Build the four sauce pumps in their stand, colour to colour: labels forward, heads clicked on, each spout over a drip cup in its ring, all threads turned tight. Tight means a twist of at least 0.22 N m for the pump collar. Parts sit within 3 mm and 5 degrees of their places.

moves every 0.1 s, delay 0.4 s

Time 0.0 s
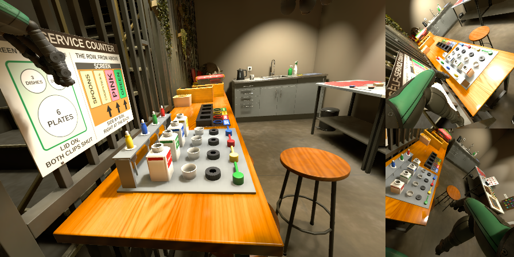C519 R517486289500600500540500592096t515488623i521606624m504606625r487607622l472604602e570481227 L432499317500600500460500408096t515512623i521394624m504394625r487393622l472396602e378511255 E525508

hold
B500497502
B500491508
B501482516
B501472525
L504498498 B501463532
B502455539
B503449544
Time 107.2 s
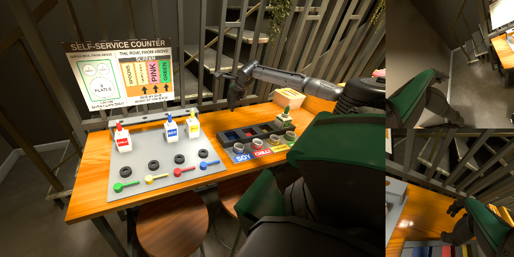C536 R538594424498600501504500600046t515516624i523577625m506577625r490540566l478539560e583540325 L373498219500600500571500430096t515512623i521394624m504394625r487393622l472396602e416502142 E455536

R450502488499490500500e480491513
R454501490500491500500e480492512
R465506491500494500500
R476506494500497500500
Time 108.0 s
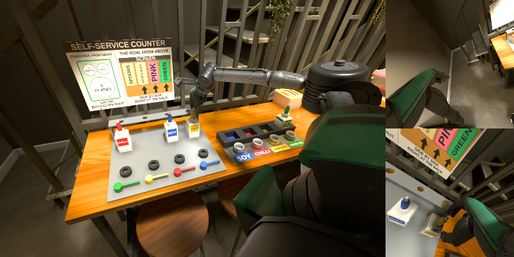C536 R498595414499600499478500597046t515516624i523577625m506577625r490540566l478539560e569535335 L373498219501600500571500430096t515512623i521394624m504394625r487393622l472396602e417502142 E455536

R500506500500499500500
R500512501501499500500
R500514501
R500513500t500503500i500498500m500498500
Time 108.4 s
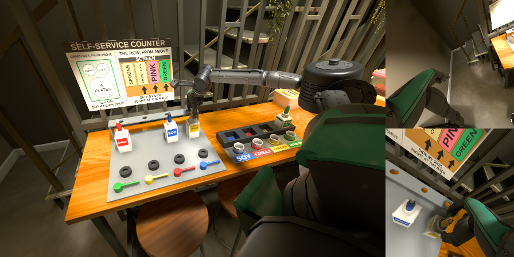C536 R496596413499600499477501597046t515516624i523577625m506577625r490540566l478539560e567535336 L373498219500600500571500430096t515512623i521394624m504394625r487393622l472396602e416502142 E455536

R501511499t500505500i500495500m500495500
R501509500t500505500
Rt500505500i500496500m500495500
Rt500504500i500496500m500495500
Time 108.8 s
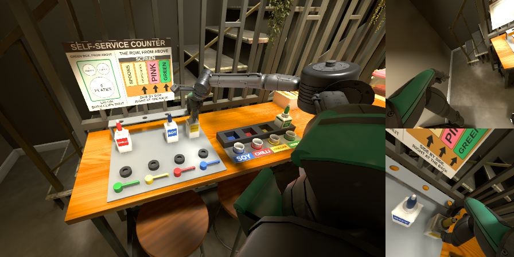C536 R496602414499600500476500597045t515517624i523577625m506577625r490540566l478539560e567536336 L373498219501600500571500430096t515512623i521394624m504394625r487393622l472396602e416502142 E455536

Rt500504500i500496500m500495500
Rt500504500i500496500m500495500
Rt500505500i500496500m500495500
R500500500t500499500i500496500m500501500
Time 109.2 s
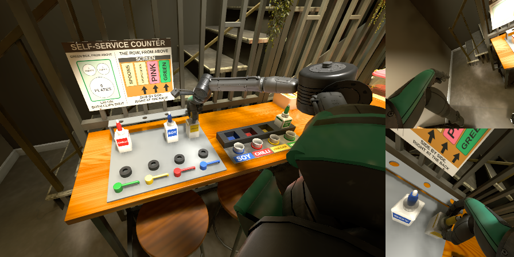C536 R496604414499600500476500597034t515522624i523572625m506571625r490540566l478539560e566536336 L373498219501600500571500430096t515512623i521394624m504394625r487393622l472396602e416502142 E455536

Rt500499500i500495500m500501500
Rt501509498i500498499m500496498r500500499l500500499
R500499499t502518495i499496498m500492497r500500497l501500497
R500496499t501513497i499498499m500494498
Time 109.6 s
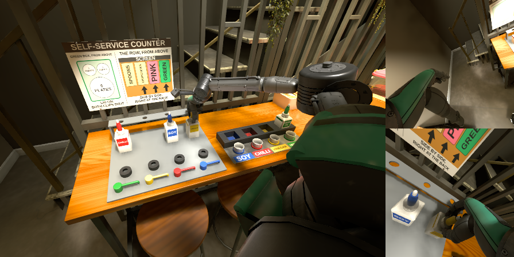C536 R496604414499600500476500597027t515525625i523567625m506567626r490540566l478539560e566536336 L373498219501600500571500430096t515512623i521394624m504394625r487393622l472396602e416502142 E455536

R502490500t501512497i499495499m500494498r500500497l501501497
R510482501t501514497i499493499m500492498r500500497l501500498
R521476501t501515496i499492498r500500497l500500498
R536476501t501517496i499492498m500491497r500500497l500500498
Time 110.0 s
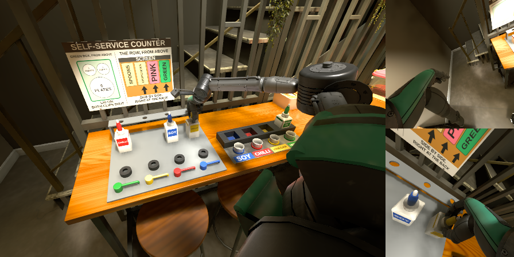C536 R496604413499600500476500597025t515527624i524567625m506566625r490540564l479539558e566536336 L373498219501600500571500430096t515512623i521394624m504394625r487393622l472396602e416502142 E455536

R548481502t501519494i499491497m499490496r500500497l500500498
R554487503t502521494i499490497m499489496l500501498
R555492502500501500500r500501498l500501498
R555494502l500501498
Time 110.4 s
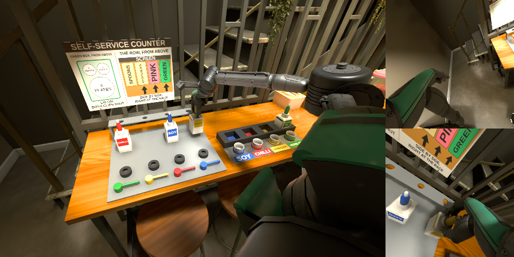C536 R502596414499600500476499597024t515527624i523567625m506566625r490540561l479540555e571536334 L373498219501600500571500430096t515512623i521394624m504394625r487393622l472396602e417502142 E455536

R555496503r499501498e519513479
R555498503
R555499502500501501500
R556501502r500502499l500501499
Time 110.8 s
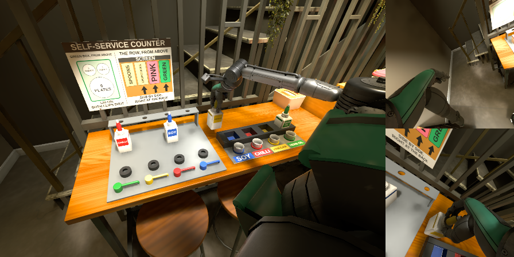C536 R525591415499600501477499597024t515527624i524566625m506566625r491540558l479541552e583540325 L373498219501600500571500430096t515512623i521394624m504394625r487393622l472396602e416502142 E455536

R556500503
R555500503
R555501502
R553502502500501499500e503506494
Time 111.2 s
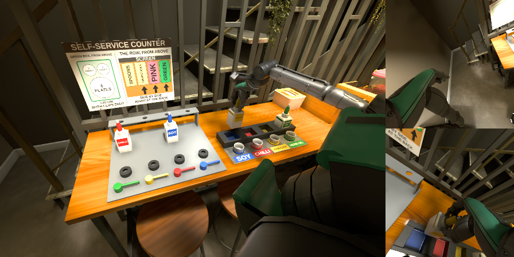C536 R549591416498600501478499597024t515527624i524566625m506566625r490541556l478541551e591545316 L373498219501600500571500430096t515512623i521394624m504394625r487393622l472396602e416502142 E455536

R548504502e500507499
R535505502e499504501
R522505501500500500500e499501502
R510503501e500498501
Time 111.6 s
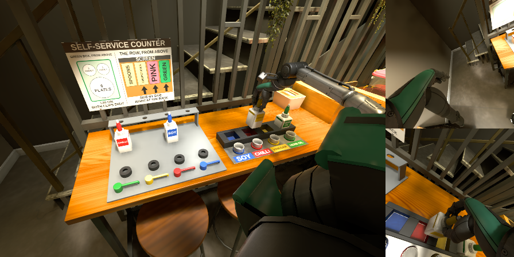C536 R573591418498600501478499598024t515527624i524566625m506566625r490543556l478542551e594547311 L373498219501600500571500430096t515512623i521394624m504394625r487393622l472396602e416502142 E455536

R503500500e500500501
Re500501500
hold
hold
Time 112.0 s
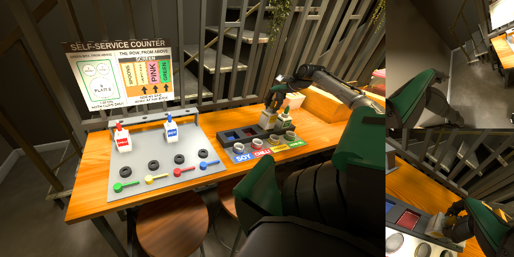C536 R586594418498600501479499598024t515527624i524566625m506566625r490543556l478542551e594549311 L373498219500600500571500430096t515512623i521394624m504394625r487393622l472396602e416502142 E455536

R499508500501501498500
R499515499502502497500
R500520499
R500521500t502516496i499493498m500492497
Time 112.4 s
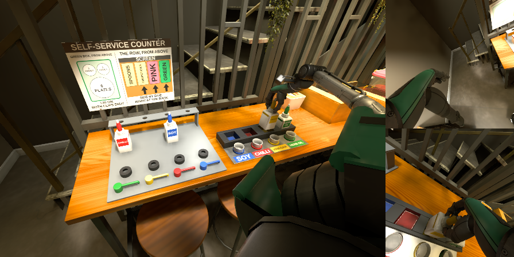C536 R587594418498600501479499598024t515527624i524566625m506566625r490543556l478542551e594549311 L373498219501600500571500430096t515512623i521394624m504394625r487393622l472396602e416502142 E455536

R500518500t500505499i499497499m500497499
R500512500t500499500i500501500m500501500
Rt500499500
Rt500499500i500502500m500502500
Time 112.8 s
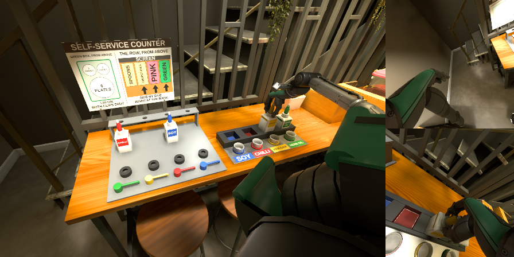C536 R587600418501600502480498598024t515527624i524566625m506566625r490543556l478542551e595550310 L373498219501600500571500430096t515512623i521394624m504394625r487393622l472396602e416502142 E455536

Rt500498500i500503500m500502500
Rt500495500i500506500m500506500r500499501l500499501
Rt500495500m500506500r500497503
Rr500498506l500499504
R499494500l501497505
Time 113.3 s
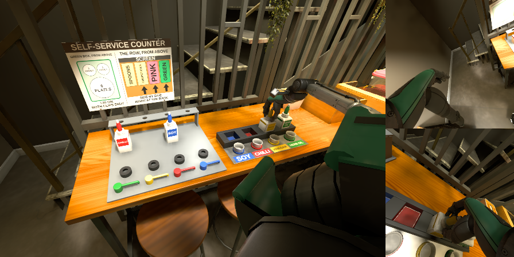C536 R587605418501600503480498598028t515525625i524568625m506568625r490543556l478542551e594550310 L373498219501600500571500430096t515512623i521394624m504394625r487393622l472396602e416502142 E455536

R497486499t501500500m501500500r500500503l501498506
R487481498t500497500i500503500m500503500r500500502l500500503
R471482497m500503500r500500502l500501503
R457485497t500497500r500500502l501500502
